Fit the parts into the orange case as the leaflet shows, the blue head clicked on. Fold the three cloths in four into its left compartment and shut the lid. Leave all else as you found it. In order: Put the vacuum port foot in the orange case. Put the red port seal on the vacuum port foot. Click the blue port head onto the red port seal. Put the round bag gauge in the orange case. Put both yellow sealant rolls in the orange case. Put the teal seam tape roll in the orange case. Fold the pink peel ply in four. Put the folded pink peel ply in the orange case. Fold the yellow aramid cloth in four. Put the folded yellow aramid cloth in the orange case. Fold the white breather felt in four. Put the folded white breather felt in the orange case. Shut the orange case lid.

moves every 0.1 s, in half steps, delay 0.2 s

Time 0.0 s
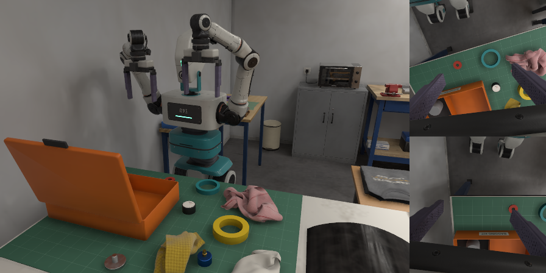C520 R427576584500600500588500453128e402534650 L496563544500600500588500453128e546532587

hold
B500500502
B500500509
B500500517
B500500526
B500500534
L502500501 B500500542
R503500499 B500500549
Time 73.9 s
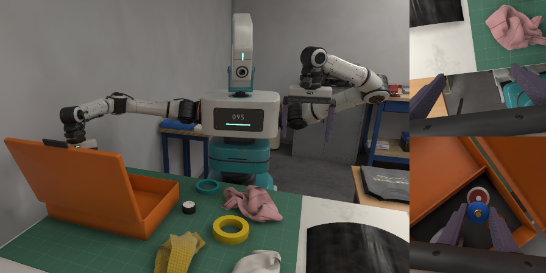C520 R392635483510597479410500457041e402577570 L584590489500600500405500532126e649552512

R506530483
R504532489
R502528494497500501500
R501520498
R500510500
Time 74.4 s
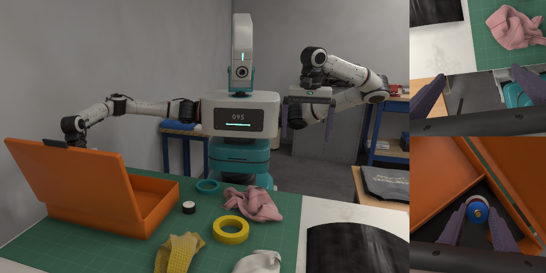C520 R394642478510597479410500457041e403578566 L584590489500600500405500532126e649552512

hold
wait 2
R499500502
R501504503502498501500
R502506501
R500506500
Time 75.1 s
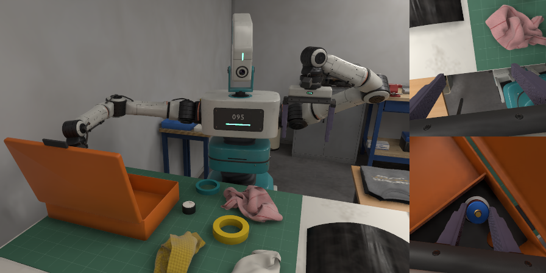C520 R394645478510597478410499457041e403579567 L584590489500600500405500532126e649552512

R500506500501500498500
R500506500
R500506500
R500508500
R500510500
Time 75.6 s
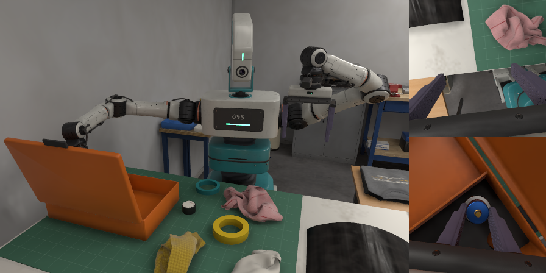C520 R394647478510597479410500456041e403579566 L584590489500600500405500532126e649552512

R500512500
R500512500
R500498500
hold
hold
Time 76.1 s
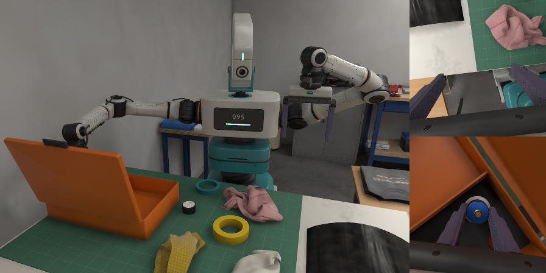C520 R394648478510597479410500456041e403579566 L584590489500600500405500532126e649552512

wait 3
R500500500
R500502500
R500506500
R500508500
R500510500
hold
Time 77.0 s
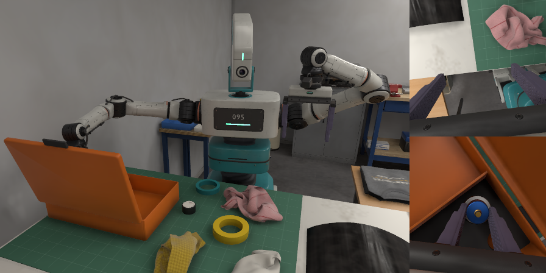C520 R394648478510597479410500456041e403579566 L584590489500600500405500532126e649552512

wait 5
R498510499
R497508501
R499508504
hold
R501510503
hold
R503510503
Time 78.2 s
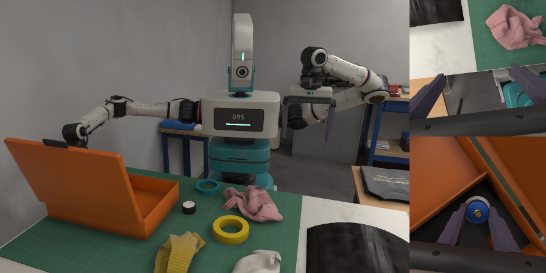C520 R394648478510597478410500456041e403580566 L584590489500600500405500532126e649552512

hold
R502508501
R503510499
hold
R503508499
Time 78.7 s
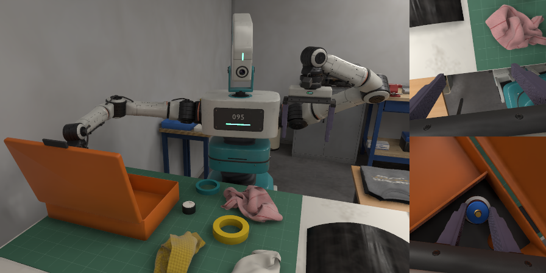C520 R394648478510597479410500456041e402580566 L584590489500600500405500532126e649552512

R499508496
hold
R499508497
R496508499
R494508498
hold
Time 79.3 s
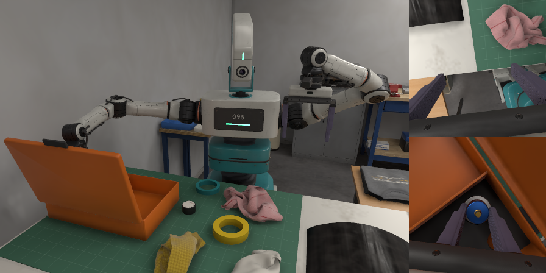C520 R394648478510597479410500456041e403579565 L584590490500600500405500532126e649552512

R494508500
R493508502
R492508504
R494508504
hold
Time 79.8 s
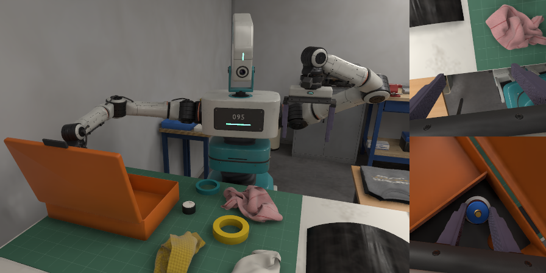C520 R394648478511597479410501456041e403580565 L584590489500600500405500532126e649552512

R497510508
hold
R500510506
R502510507
R504510506
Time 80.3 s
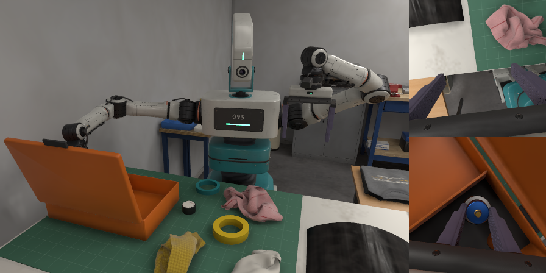C520 R394648478511597478410500456041e402580567 L584590489500600500405500532126e649552512

hold
R505510504
R506510500
R504510499
R503510499
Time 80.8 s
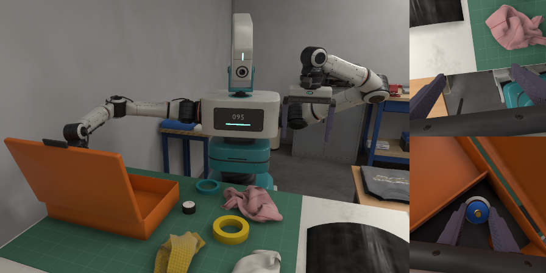C520 R394648478510597478410499456041e402580567 L584590489500600500405500532126e649552512

R501508496
R499508496
R495508496
hold
R492508497
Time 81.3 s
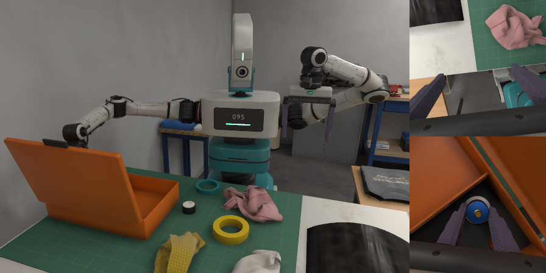C520 R395648478511597479410500456041e403579565 L584590490500600500405500532126e649552512

R491508497
R487508500
hold
R489508500
R491510501
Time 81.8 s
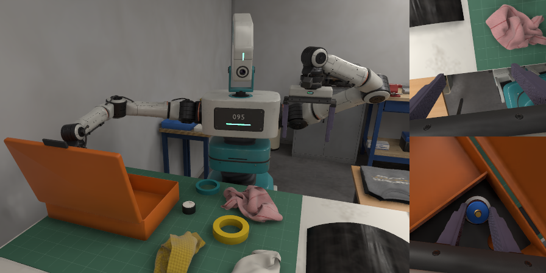C520 R394648478512597479410501456041e403580565 L584590490500600500405500532126e649552512

R493510502
R496510501
hold
R495508502
R496510501
R497510501501504503500
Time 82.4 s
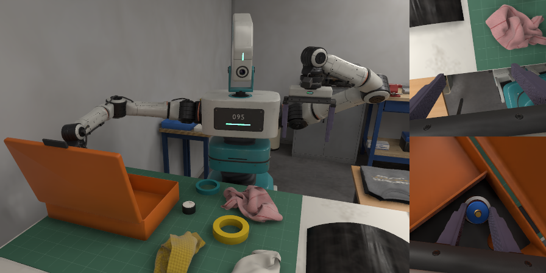C520 R394648478511597479410501456041e403580566 L584590489500600500405500532126e649552512

hold
R497508501500500500500
R497508501500496500500
R497510501502494501500
R498510499502498501500
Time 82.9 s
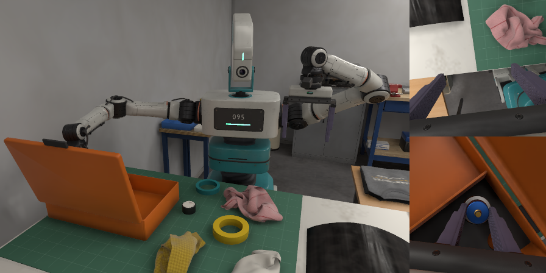C520 R394648478510597478410500457041e402580566 L584590489500600500405500532126e649552512

R498508499502506501500
R497508501500508500500
R497510501500502500500
R500510500500496500500
R500508500502494501500
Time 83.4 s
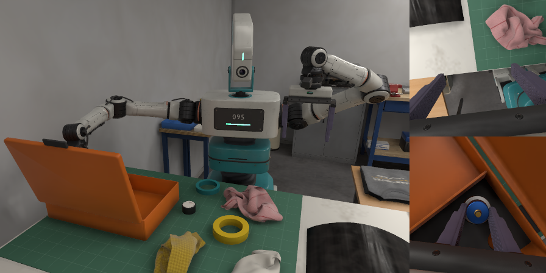C520 R394648478510597478409500458041e402580566 L584590489500600500405500532126e649552512

R497508501
R499510502500502500500
R499508502500508500500
hold
R501510503503496499500
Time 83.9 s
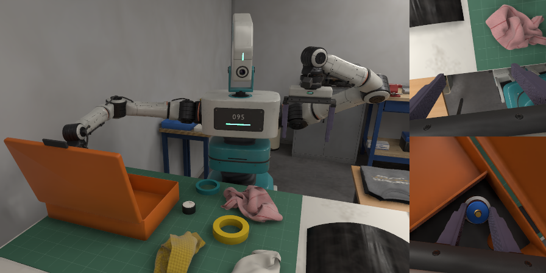C520 R394648478510597478410499457041e402580566 L584590489500600500405500532126e649552512

R502510501503492499500
hold
R504508501500502500500
R504510501500506500500
R503510499
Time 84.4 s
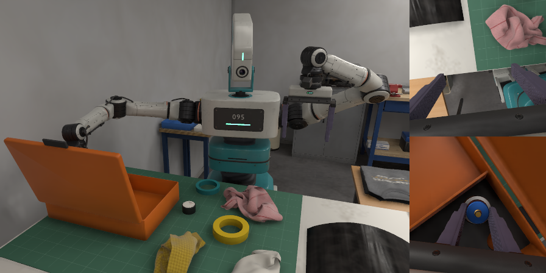C520 R394648478510597479410500455041e403580566 L584590489500600500405500532126e649552512

R501508498503498499500
R500508500503494499500
R500510500
R498510499500500500500
R496508499500504500500
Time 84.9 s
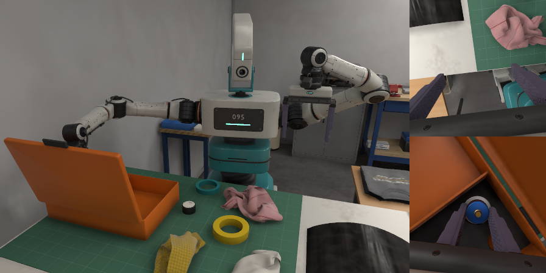C520 R394648478510597479410500455041e403580565 L584590489500600500405500532126e649552512

R496510501500506500500
R496510501500502500500
R495508502500496500500
R495510502500494500500
R494510504502498501500
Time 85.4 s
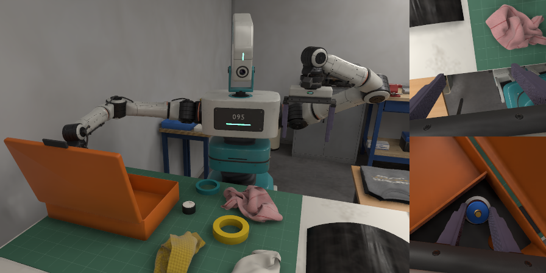C520 R394648478511597479410500457041e402580566 L584590490500600500405500532126e649552512

R496510505501506503500
R499510504501508503500
R498510506
R498510506503496499500
R501510504503492499500
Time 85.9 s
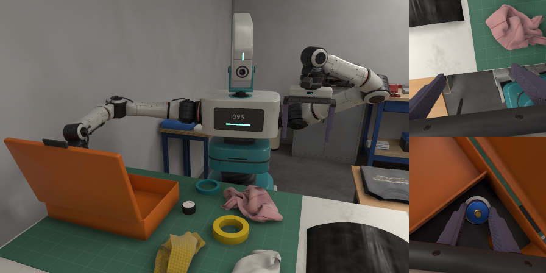C520 R394648478509597478409499458041e402580567 L584590489500600500405500532126e649552512

R501510503
R501510503504504501500
R502510501502508501500
R503510499503504499500
R503510499503498499500
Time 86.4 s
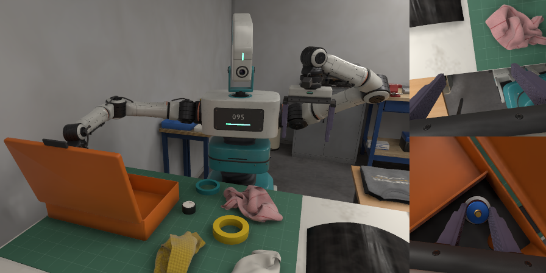C520 R394648478509597478410499457041e402580566 L584590489500600500405500532126e649552512

R501510498501492498500
hold
R499508496500502500500
R497508497502506501500
R497508497500506500500
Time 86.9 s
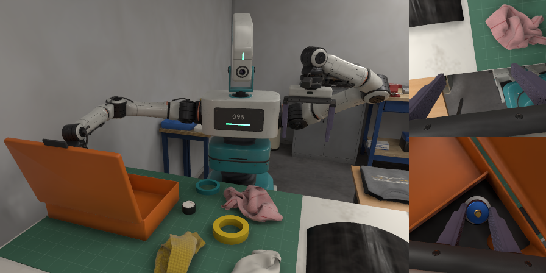C520 R394649478511597479411500455041e402580566 L584590490500600500405500532126e649552512

R494508498500500500500
R494508498500494500500
R494508498
R492508499499500502500
R493508502499506502500
